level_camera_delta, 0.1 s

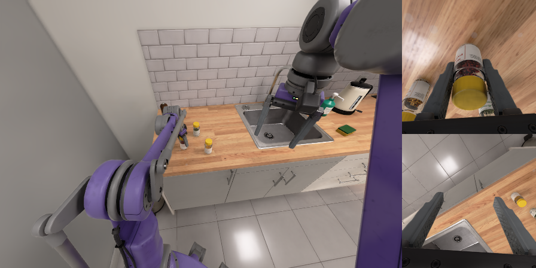R 202 265 254, 0 100 0, -86 0 52, 80. L -102 598 529, 11 99 13, -73 0 68, 43. Camera 1569, 0 71 71, 100 0 0

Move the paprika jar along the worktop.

R500500500 L500514500500500500490
